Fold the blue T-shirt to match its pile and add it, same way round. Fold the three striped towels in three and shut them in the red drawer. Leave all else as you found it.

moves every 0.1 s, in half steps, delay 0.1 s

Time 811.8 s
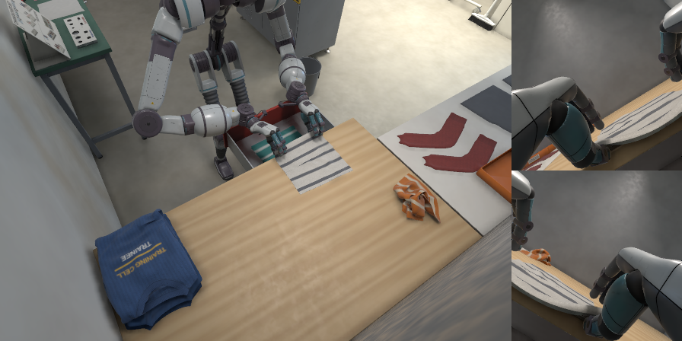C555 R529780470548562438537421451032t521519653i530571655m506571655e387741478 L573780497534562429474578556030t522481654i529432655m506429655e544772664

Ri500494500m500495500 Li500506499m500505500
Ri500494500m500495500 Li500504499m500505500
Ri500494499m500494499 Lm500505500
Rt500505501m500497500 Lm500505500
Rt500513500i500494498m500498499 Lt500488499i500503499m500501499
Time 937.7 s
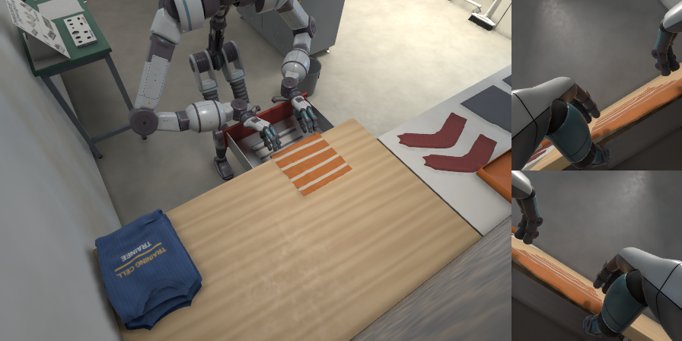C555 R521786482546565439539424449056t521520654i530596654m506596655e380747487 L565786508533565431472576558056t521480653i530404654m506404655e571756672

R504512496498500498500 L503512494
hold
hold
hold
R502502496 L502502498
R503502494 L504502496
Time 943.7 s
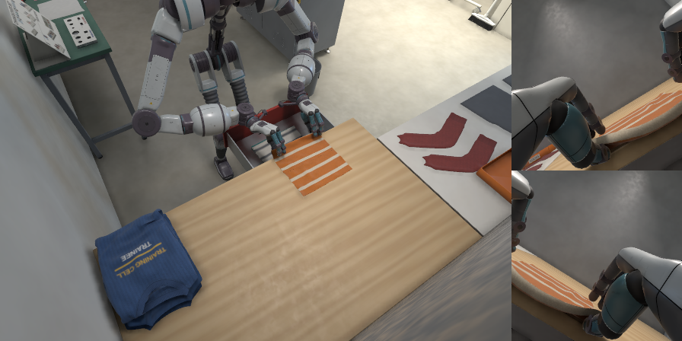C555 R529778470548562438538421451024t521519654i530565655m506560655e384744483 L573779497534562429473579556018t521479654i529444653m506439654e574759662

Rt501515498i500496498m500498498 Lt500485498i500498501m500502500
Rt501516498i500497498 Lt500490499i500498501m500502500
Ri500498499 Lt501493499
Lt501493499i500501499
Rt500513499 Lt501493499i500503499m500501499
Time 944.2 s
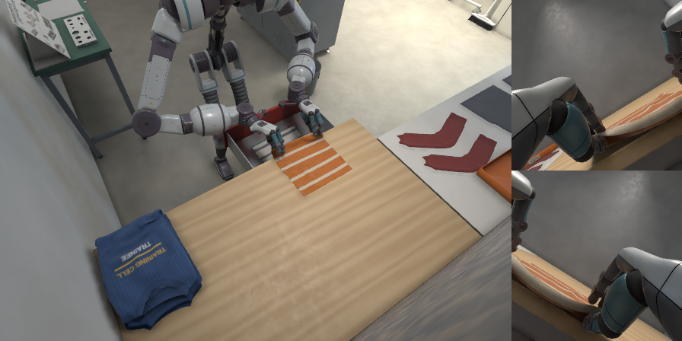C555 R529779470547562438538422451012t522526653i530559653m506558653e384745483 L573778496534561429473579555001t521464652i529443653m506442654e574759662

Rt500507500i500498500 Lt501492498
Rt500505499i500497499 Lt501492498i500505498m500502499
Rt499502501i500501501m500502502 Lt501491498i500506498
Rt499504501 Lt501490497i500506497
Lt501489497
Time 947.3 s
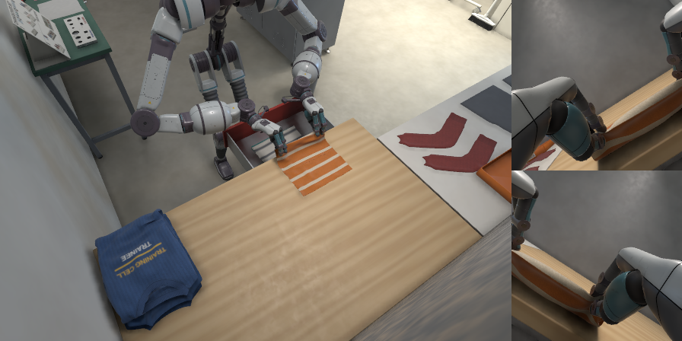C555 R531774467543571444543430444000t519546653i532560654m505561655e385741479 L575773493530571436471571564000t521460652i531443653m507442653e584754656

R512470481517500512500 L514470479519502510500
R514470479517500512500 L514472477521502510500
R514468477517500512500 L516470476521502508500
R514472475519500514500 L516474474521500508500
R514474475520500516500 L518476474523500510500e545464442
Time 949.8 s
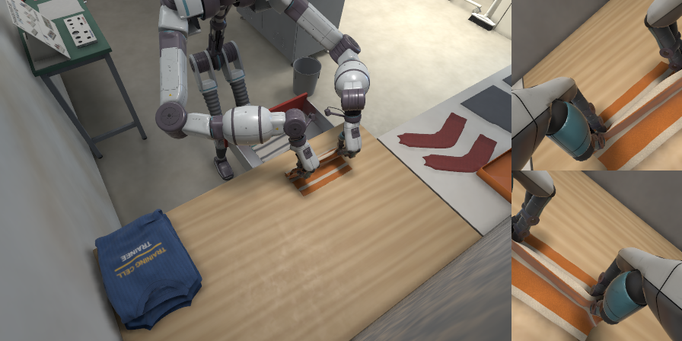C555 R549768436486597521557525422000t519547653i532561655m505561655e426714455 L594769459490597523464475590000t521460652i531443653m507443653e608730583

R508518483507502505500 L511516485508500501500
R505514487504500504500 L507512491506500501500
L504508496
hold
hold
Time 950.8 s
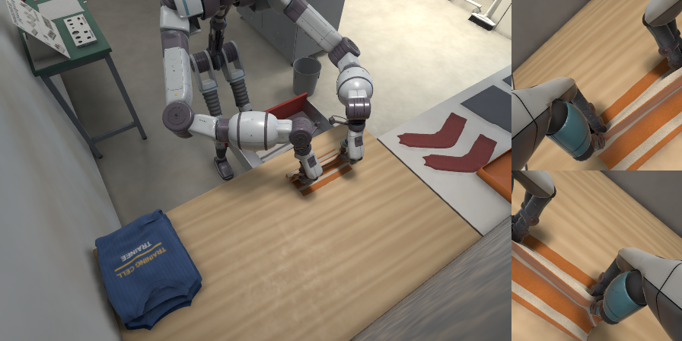C555 R552772433482595526555532423000t519547653i532561655m505561655e432714456 L596773455489595530466468588000t521460652i531443653m507443653e606728575

R505516486504500504500 L509514487506500503500
R506518483507500505500 L509516485506500501500
R507520485507500505500 L509520487508500501500
R507522487507500505500 L509520487508500503500
R505522489507500505500 L507518489506500503500
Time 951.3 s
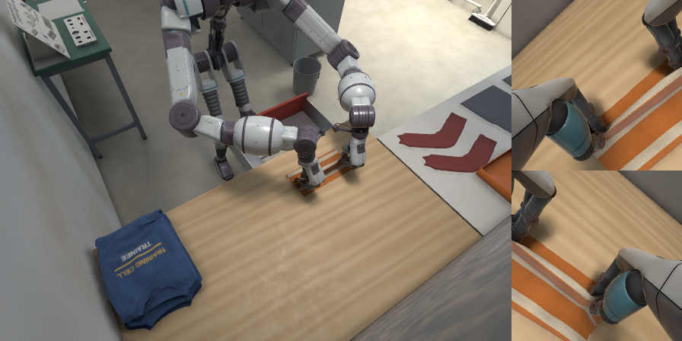C555 R553776429478592532553539425000t519547653i532561655m505561655e438714456 L598777452486592536467461586000t521460652i531443653m507443653e604727569

R503518490505500506500 L507516491506500501500
R501514492502500504500 L504514496506500501500
R500512496502500502500 L504510496
R500508498
L502502500
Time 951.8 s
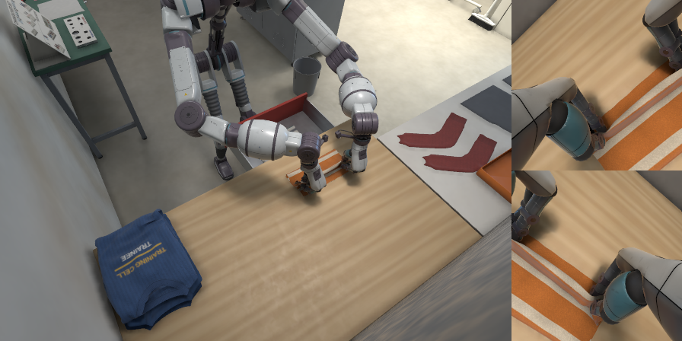C555 R554780428475590536552544427000t519547653i532561655m505561655e443714457 L599781450484590541467456584000t521460652i531443653m507443653e601727564

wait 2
Lt503478493i497514493
Rt504516493i497493496m501500497 Lt502486496i498502499m499496500
Rt502495499i499515502m501511498 Lt501502500i499484502m499483502
Rt502479501i499524501m501524501 Lt501513501i500470502m499470502
Rt502476502i499527500m501521501 Lt500518502i499472501m500475502
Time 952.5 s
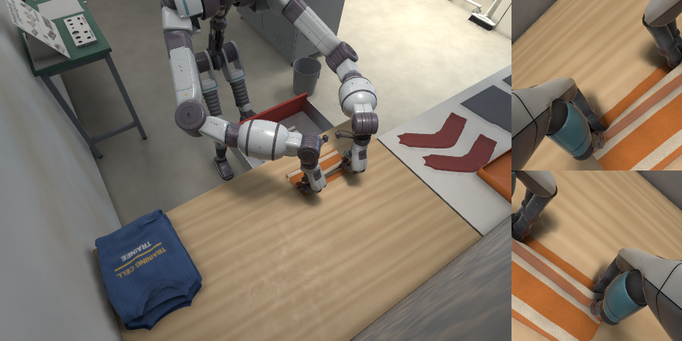C555 R554780428475590536552544427000t519548652i530565655m505565653e443715458 L599781450484590541467456584000t521458651i530439654m506437653e601727564

Ri499518499m501516501 Li499483499m500485500
Rt500493500m500509500 Lt500505500i500492499m500493499
Rt500499500i500502500 Lm500496500
Lm500498500
hold
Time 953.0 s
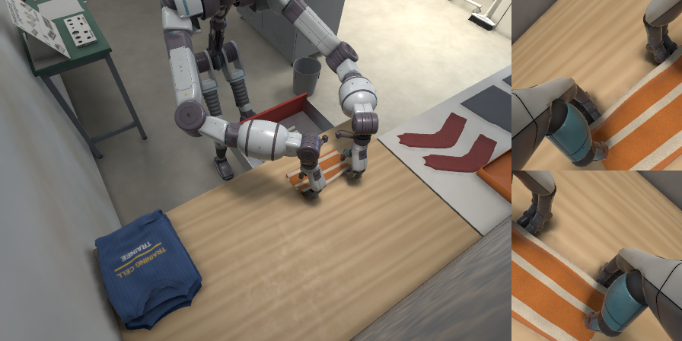C555 R554780428475590536552544427046t521525653i529591655m506590655e443715458 L599781450484590541467456584044t521474653i530410654m506410654e601727564

hold
R502500498
R504500496498500498500 L500498500498500498500
R505500493496500496500 L502496498496500498500
R503502494496500496500 L502498498496500498500
hold
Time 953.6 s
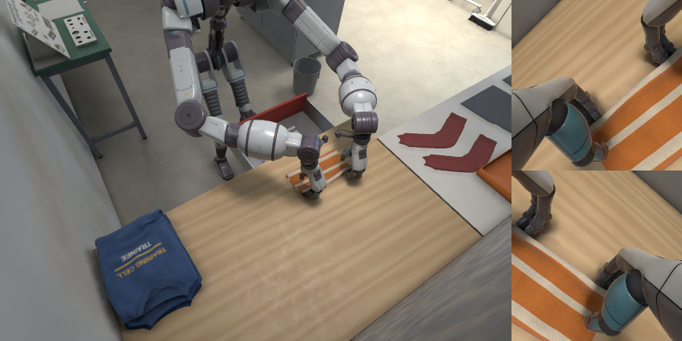C555 R555780427476591534553541426046t521525654i530591655m506591655e443715458 L600780450485591539467458585045t521475653i530409654m506409654e602727565

R502500498 L500500500498500500500
R502500498496500498500e496494496 L502500498496500498500
R502500496494500497500 L502500498492500497500
R501500494489500493500 L504500496489500495500
R505498491487500491500 L503500492486500495500
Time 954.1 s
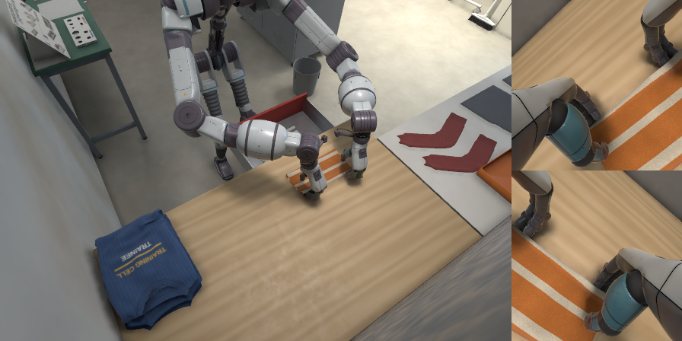C555 R556781425478593530553537424046t521525654i530591655m506591655e442714457 L600781449487593535466463586045t521475653i530409654m506409654e602728567

R507500489485500489500 L505498487483500494500
R507500487485500487500 L509500487481500494500
R507500485483500488500 L511500485479500492500
R510498481483500488500 L510500483479500492500
R512500479483500488500 L512498479481500494500
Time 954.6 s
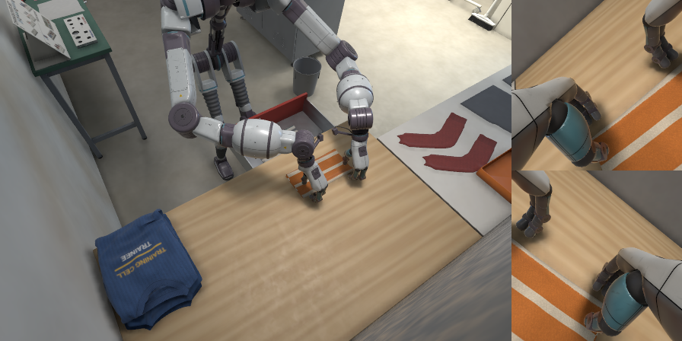C555 R558780422488598517557520420046t521525654i530591655m506591655e436716457 L602780445493598519464479591045t521475653i530409654m506409654e603730572

R512502477485500489500 L514502477481500494500
R514502477485500489500 L514502477481500494500
R514500477485500489500 L512500479483500494500e503504514
R507492487487500489500 L509492487485500493500
R502484496489500491500e482496496 L504484496487500493500
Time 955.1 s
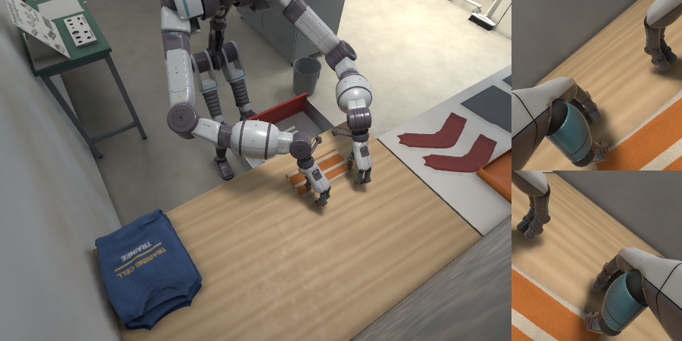C555 R562780415498600503558504419046t521525654i530591655m506591655e434718458 L606780439498600504463496593045t521475653i530409654m506409654e603732575

R498474502491500495500 L498476502492500497500
R498468504 L496470504494500499500
R496468504498500498500 L499468506
R496470504498500498500 L497470506498500500500
R493476513 L493474513
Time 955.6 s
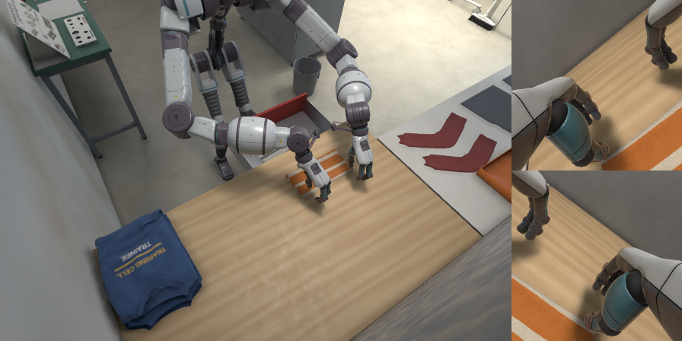C555 R562773415502600497558497418046t521525654i530591655m506591655e431716457 L606773439501600497463503593045t521475653i530409654m506409654e605732579

R490482521 L488482519
R484488526 L486488525
R484490526 L484490526
R484494528 L484492528
R484496528502500502500e484496497 L484496528502500500500
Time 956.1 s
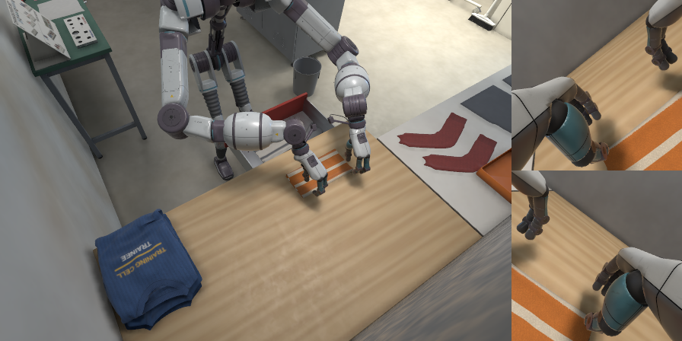C555 R558769421502600497558496418046t521525654i530591655m506591655e426716456 L603769445501600497463503593045t521475653i530409654m506409654e607732583

R486502525 L482504528502498500500
R488506523502498500500 L482508526
R488516523 L484514526500496502500
R488516519500498500500 L486516521500496500500
R492518517 L488520519502496500500
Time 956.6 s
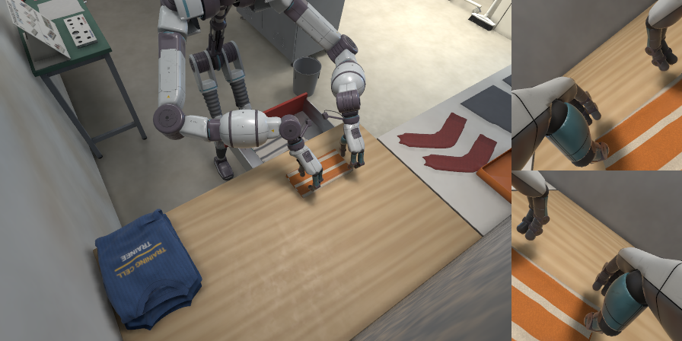C555 R555770427502600498559497419046t521525654i530591655m506591655e422717457 L598770452501600497461503592045t521475653i530409654m506409654e607734589

R493520515 L489518515e501502514
R495516511 L493516513500498500500
R497512506 L495512509
L496508504
hold
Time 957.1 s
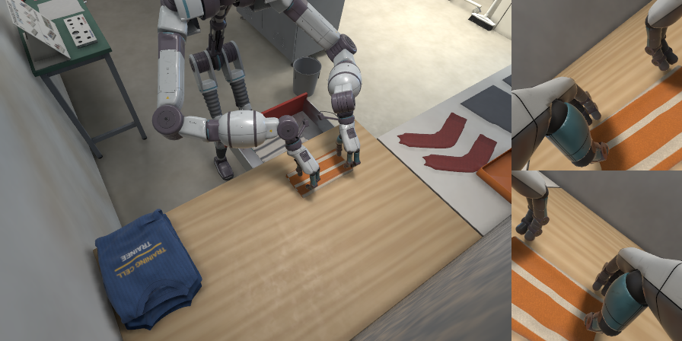C555 R553775431502600498559497419046t521525654i530591655m506591655e420720458 L596775455501600497459503591045t521475653i530409654m506409654e607736593

hold
hold
R500504500 L500504500
R500510500 L500508502
R502516502 L500516504
R502520502 L500520504
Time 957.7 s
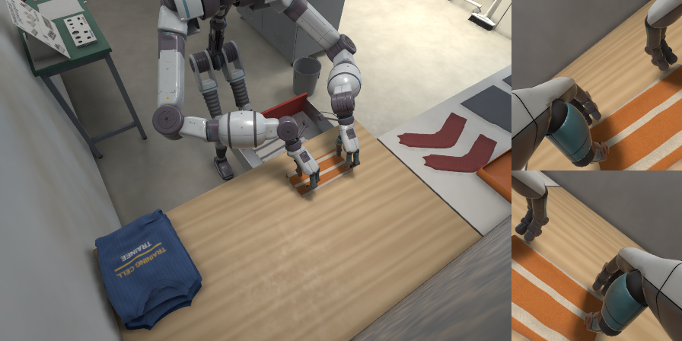C555 R553776430502600498559497419046t521525654i530591655m506591655e420720458 L596776456501600497459503591045t521475653i530409654m506409654e607736593

R502524502 L500524504
R500526500 L500526502
R500524500e502504502 L500526500
R500522500 L500522500
R500516500 L500518500
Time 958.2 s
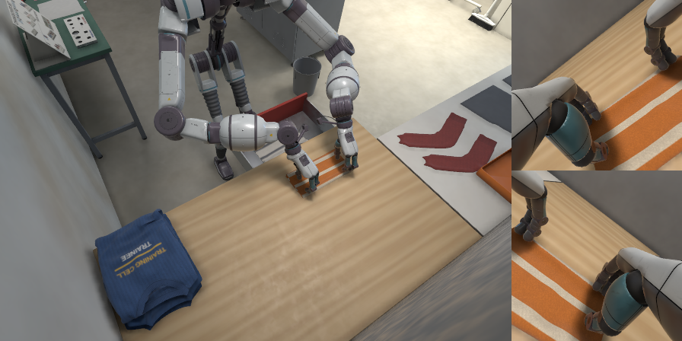C555 R553782431502600498559497419046t521525654i530591655m506591655e421723459 L596782456501600498459503591045t521475653i530409654m506409654e606738595

R500512500 L500514500
R500506500
hold
hold
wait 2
Lm500499501
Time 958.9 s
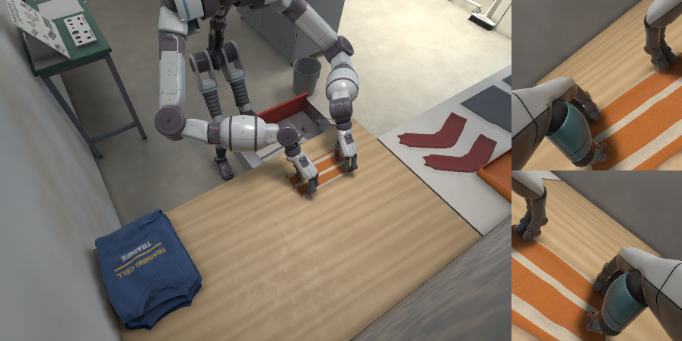C555 R553784431502600498559497419045t521526653i530591655m506591655e421723460 L596784456501600497459503591045t521475653i530409654m506409655e605739595

Rt500500499 Lt500500501
R500502500 L500502500
R500504500 L500504500
hold
Lm499499500
Lt500501500
Rt500499501
Lm500499500
Rm500500499 L500506500
R497504506t501499500 L497506506t501502500
R493504515 L491504515
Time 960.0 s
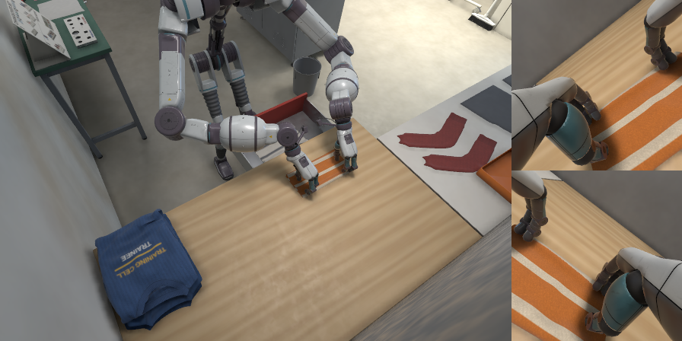C555 R553784431502600498559497419045t521526653i530591655m506591654e421723460 L596784456501600497459503591045t521474653i530409654m505409654e605739595

R488504525 L486504525t501502500m501500500
R483504534 L483504534t500503500
R480504540 L482504540
R476504542t500497501e476504502 L480504544e507498537
R476504544 L478504546t500503500e507496537
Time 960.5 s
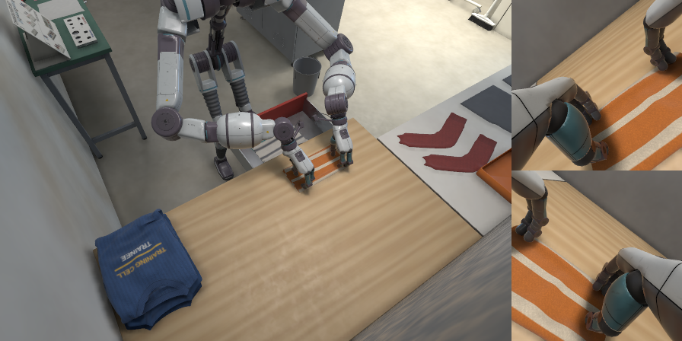C555 R549784439502600498559497419044t522527653i530591655m506591654e417725461 L592784464501600497459503591044t522474653i530409654m506409654e606740601

R476504546t500496501 L478506546e506498540
R476504546 L476506544t500503500e503500538
R476504546 L478504544
R478504544 L478504546
R478506544 L478504546t500504501
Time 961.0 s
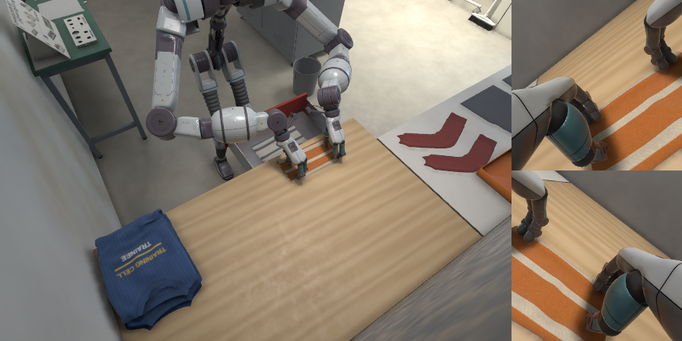C555 R543784451502600498559497419045t521526653i530591655m506591654e411727462 L586784476502600497459503591045t521474653i530409654m506409654e607739611

R478506542 L480506542t500499500i500501500m500501500
R479506538 L481506536t500495500i500503500m500502500
R485506530e490502501 L485506530502500502500t501492499i500505499m500503499
R488506521t501496500 L490504521t500496500
R493506511 L495504511i500502500m500502500
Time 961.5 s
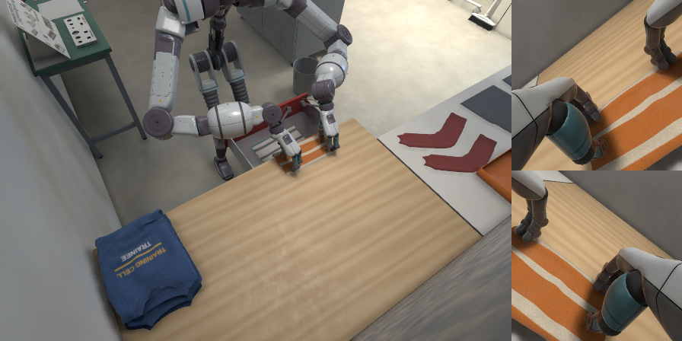C555 R539784460502600498559497419045t521526653i530591655m506591654e407729464 L581784485501600497459503591035t522468652i530413654m506411654e608739619

L498504504t500503501i500500501
hold
Lm500502500
hold
L500504502
R500500502 L499502506
R500496502t500497501 L495500509
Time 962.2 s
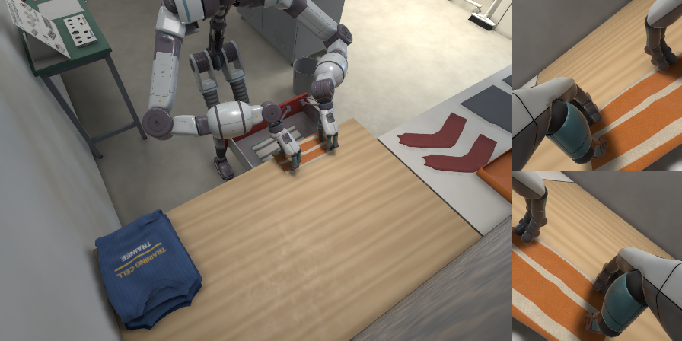C555 R538784461502600498559497419046t522525653i530591655m506591654e406728464 L581784486501600498459502591034t522468653i530414654m506413654e608739621

R500490500 L495494507
R500486500 L496490504
R500486500t500502500 L500486502
R500488500 L500486502t500503500i500498500m499498500
Rt500503499 L500490500t500505500i500496500m499495500
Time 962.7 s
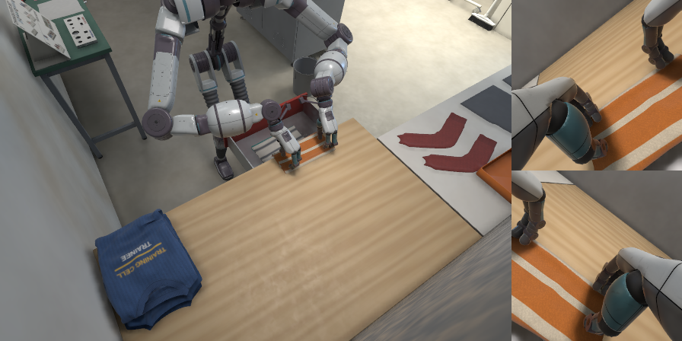C555 R538781461502600498559497419048t522523654i530591655m506591654e406728463 L580782487501600498459502591036t522469653i530414654m506414654e608739621

R500498500 Lt500505500i500496500m500496500
hold
hold
R496492504498498500500t500498500i500502499m500502500 L498492504498498498500t500502500i500498500m500498500
R495484511496498496500t500494500i500505499m500505500 L497484508494498497500t500505500i500495500m500495500e505492514
R490476517491498493500i500505500 L491474515489498495500t500505500i500495500m500495500
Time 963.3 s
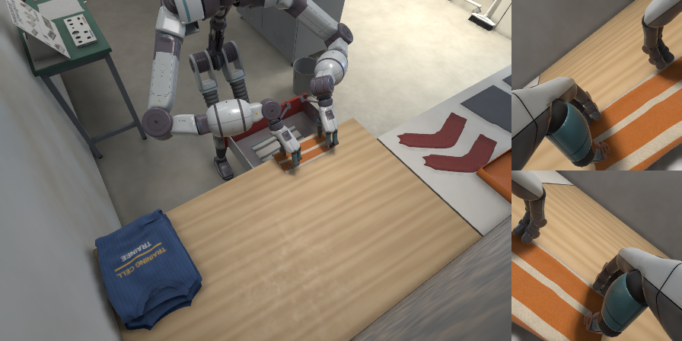C555 R538780461502600497559497420046t522525653i530591655m506591654e406727463 L580781487501600497459503591046t521475653i530409655m506409654e608738621

R486474521487498491500 L488470521487498495500
R480478528483498490500 L482474528481498492500
R479484534481498486500e467510513 L481482532477498488500m500499500
R477490536478498484500e465514517 L475492536477500488500
R477492536478500482500e466518521 L475494536475500488500
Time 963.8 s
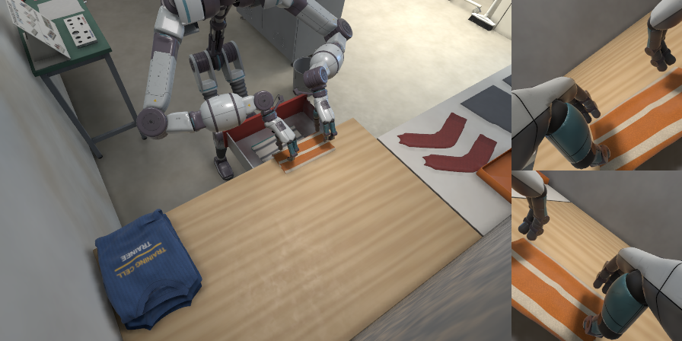C555 R534774467511598485560481422056t522520653i530596655m506596654e400729465 L577774493508598483458519589055t521480653i530404655m506404654e608737631

R475498538478500484500 L477498538475500488500
R477500536476500484500 L475500538475500488500
R477502534476500482500 L477500536475500488500
R477506534478500482500 L477506534475500488500
R477514534478500484500e473528531 L477514534473500486500e465512561
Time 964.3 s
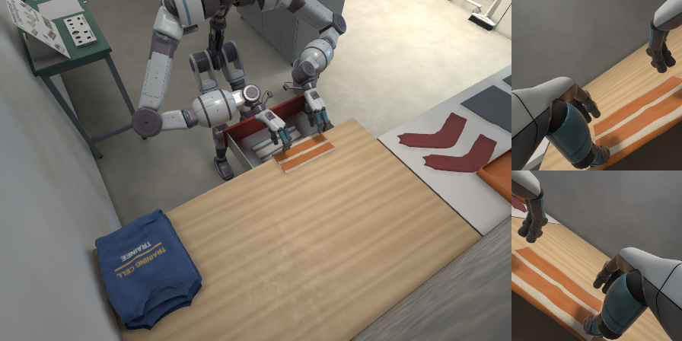C555 R529772476526590466555457429056t522520653i530596655m506596654e391735472 L572772502518590461461543582056t521480653i530404655m506404654e603738648

R477522534476500484500e475528532 L477522534473500486500e460516562
R479532532476500482500e475530536 L477530532475500488500
R481538530476500482500e477532538 L479538530475500488500
R486544521478500484500e485530536 L486544521475500488500
R493546511481500486500e493528529 L493548511477500488500
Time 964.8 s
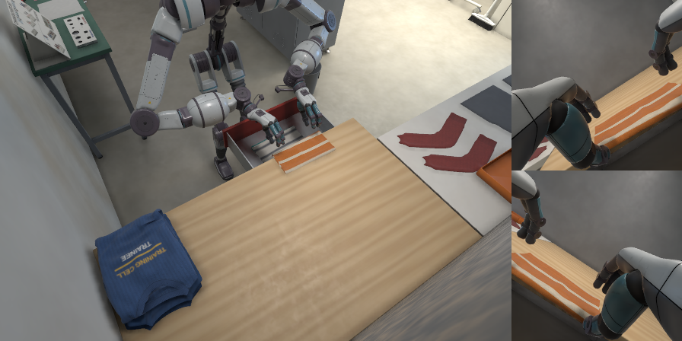C555 R523777483540576449546435440056t522520653i530596655m506596654e384742481 L566777509528576442467564569056t521480653i530404655m506403654e592743664

R502548500485500489500e500522522 L500548500483500492500
R505544491489500493500e505518514 L505548491489500495500
R507532487493500495500e507510507 L509534487492500497500
R507524491496500496500e506508503 L505526491
R506510495 L504510496498500498500
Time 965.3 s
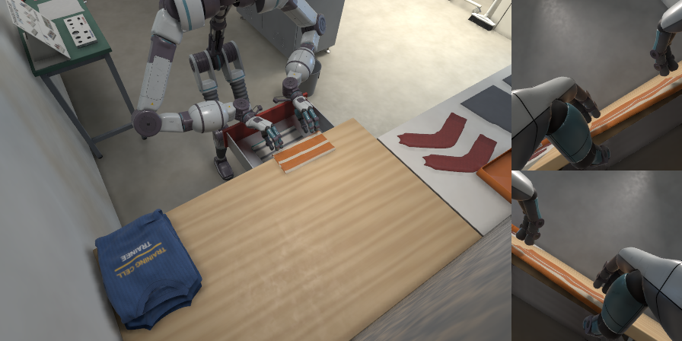C555 R524787483546565440540424448056t522520653i530596655m506596654e383747486 L567787509532565432472576559056t521480653i530404655m506403654e582750668

R500506500
L500502500
hold
hold
hold
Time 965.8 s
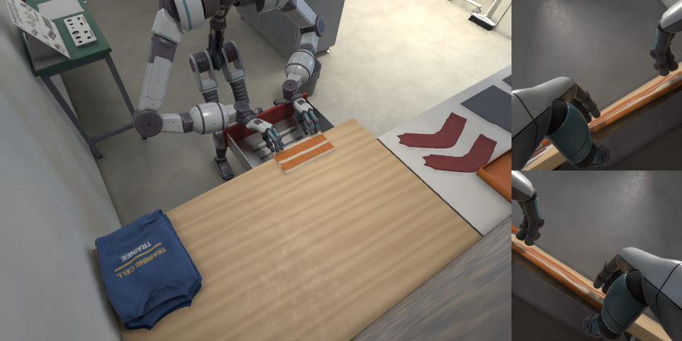C555 R524789483546564439539423449056t522520653i530596655m506596654e384748486 L567789508533564431472576558056t521480653i530404655m506403654e582751667

R504500496 L502500498
R505502491 L503500494498500500500
R507504489498500498500 L507502489
R507504487 L509504485498500498500
R510502483498500498500 L510504483498500498500
R510502481498500498500 L512504483498500498500
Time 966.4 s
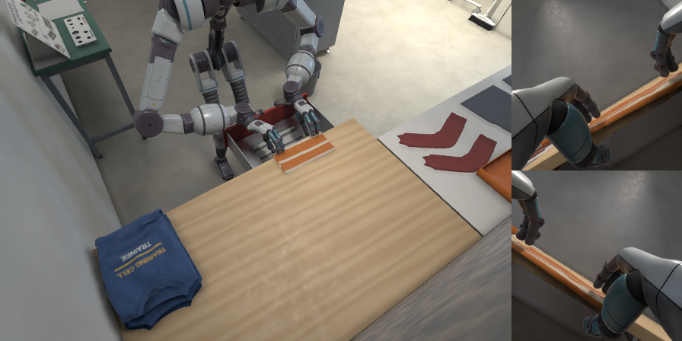C555 R526789480547563439539423450056t522520653i530596655m506596654e385748486 L568789506533563430473577557056t521480653i530404655m506403654e581752666

R512502483498500498500 L512502481498500498500
R512502483498500498500e511496493 L512502481
R512502481e511494491 L512500483498500500500
R512500481e509496491 L512498483
R512500483e507498493 L512500483
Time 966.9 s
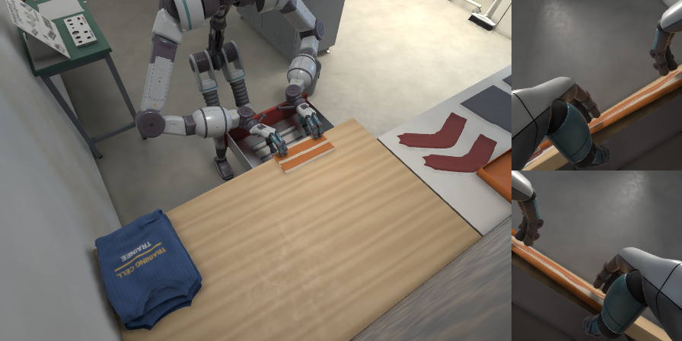C555 R529790475548561437537421451056t522520653i530596655m506596654e387747484 L572790501534562429473579556056t521480653i530404655m506403654e581754662

R510496483 L512498483
R507488489 L509490489
R504482496 L504482496
R502478500 L500476500
R500476500 L498476500
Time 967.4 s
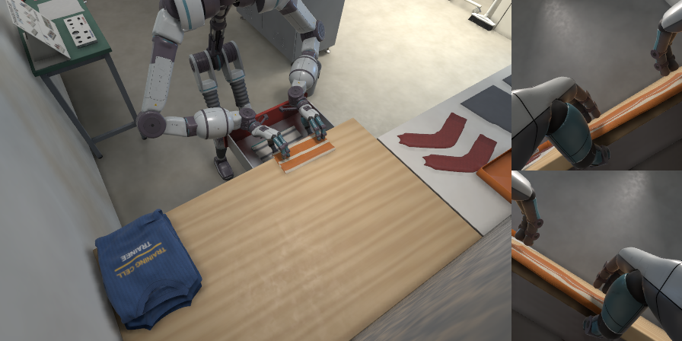C555 R531788472548562437538421451057t522519653i530596655m506596654e389747483 L574788498534562429473579556057t521481653i530404655m506403654e582754660

R500478500 L500478498
R500480498502500502500t500502501e499490490 L502478498502500500500e516490497
R502480498e501488488 L502480498e518488494
R504480496 L502482496502500502500e514490495
R504486496t500503500 L504488496e508496497
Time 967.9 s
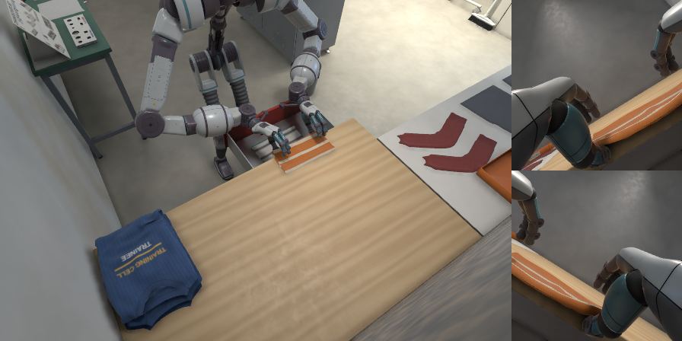C555 R531782472547563438538422450058t522518654i530596655m506596654e388745481 L574782498534562429473578556057t521481653i530404655m506403654e585752660

R502490496 L504490496
Rt499505499 L502494498
hold
Rt499505499 Lt500497500
Rt500504499 Lt499497501
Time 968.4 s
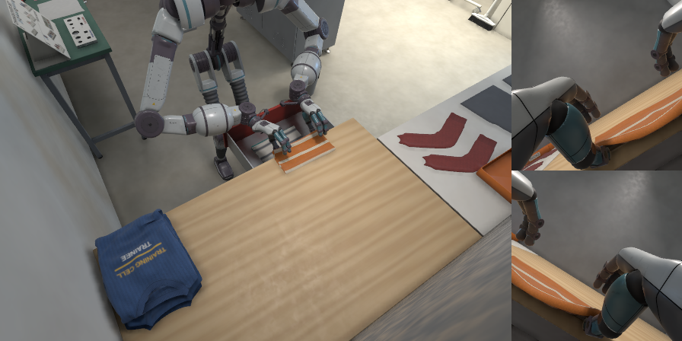C555 R532779472547563438538422450056t521519653i530596655m506596654e388744480 L574779497533563430473577557057t522481653i530404655m506403654e586751659

hold
Rt500502500i500498500m500499501 Lt500499500i500502500m500501500
R502500496t500500501i500495500m500496501 L502500498i500505500m500505500
R502498496i500495500m500495500 L502498498
R502496496i500494500m500494500 L502496498i500505500m500505500
Rt500501500i500494500m500494500 L502496498i500505500m500505500
Ri500494500m500495500 Lt500499500i500505500
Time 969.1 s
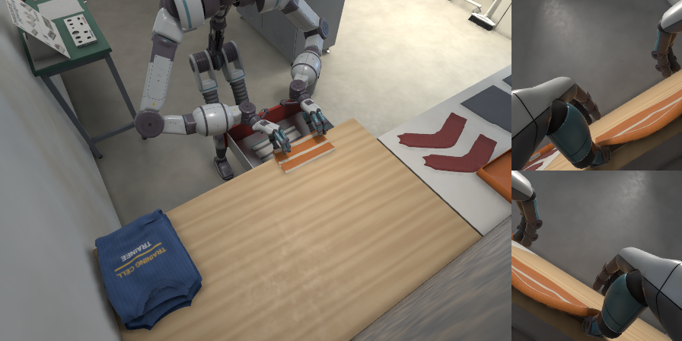C555 R532779471547563438538422450052t521518654i530590655m506590655e388744480 L575779497533563430473577557052t522481653i530410655m506409654e586751659

R500500498i500494500m500494500 Li500505500m500505500
Ri500494500m500495500 Li500505500m500504500
Ri500494500m500495500 Li500505500m500504500
Ri500494500m500494500 Li500505500m500504500
Ri500494500m500495500 Li500505500m500504500
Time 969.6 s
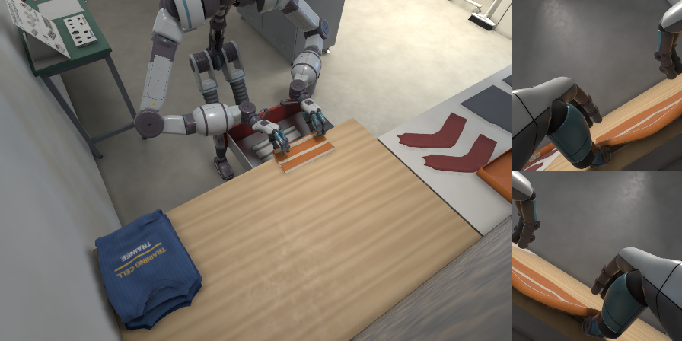C555 R532778471547563438538422450043t521518654i530580655m506582655e388744480 L575779497533563430473578557045t522482653i530418655m506416654e586751659

Ri500494500m500494500 Li500505500m500504500
Ri500494500m500494500 Li500505500m500505500
Ri500494500m500494500 Li500505500m500504500
Ri500494500m500494500 Li500505500m500505500
Ri500493500m500494500 Li500505500m500505500
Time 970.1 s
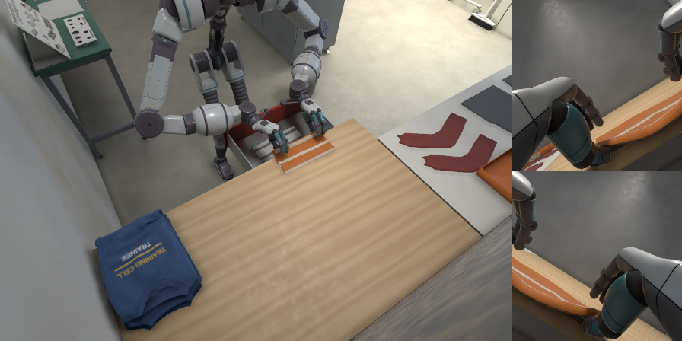C555 R532778471547563438538422450034t521518654i529571655m506572655e388744480 L575779497533563430473578557037t522482653i530426655m506423654e586751659

Ri500493500m500494500 Li500505500m500505500
Ri500493499m500494499 Li500506500m500505500
Ri500494499m500494500 Li500506500m500505500
Rt500507500i500497499m500497500 Li500506500m500505500
Rt500515498i500495498m500499499 Li500506499m500505500
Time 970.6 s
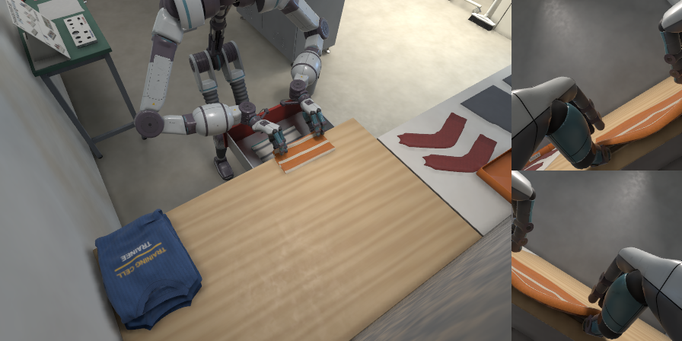C555 R532778471547563438538422450024t521518654i530562655m506563655e388744480 L575779497533563430473578557029t522482653i530434655m506431654e586751659

Rt500516499i500496499m500499499 Li500505499m500505500
Rt500515498m500498499 Lm500505500
Lm500505500
Rt501514498m500497500 Lt500488499i500503499m500501499
Rt501509499m500498500 Lt500485499i500504499m500501499
